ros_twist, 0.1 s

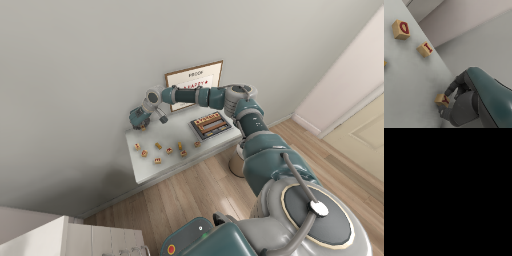R 628 -28 874, 35 1 -94, -4 100 -1, 10, tips 15 29 124, 16 64 125, 7 44 73, -10 40 65, -21 39 59. Camera 122 -41 1381, 56 -31 -77, -49 -87 0

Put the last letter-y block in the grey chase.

twist: {linear: {x: -0.002, y: 0.009, z: -0.009}, angular: {x: 0.00, y: 0.00, z: 0.00}}
gripper: {position: 0.008}
thumb: {thumb_x: -0.002, thumb_y: 0.027, thumb_z: 0.011}
index: {index_x: 0.008, index_y: -0.023, index_z: 0.010}
middle: {middle_x: 0.000, middle_y: 0.000, middle_z: 0.000}
ring: {ring_x: 0.000, ring_y: 0.000, ring_z: 0.000}
little: {little_x: 0.000, little_y: 0.000, little_z: 0.000}
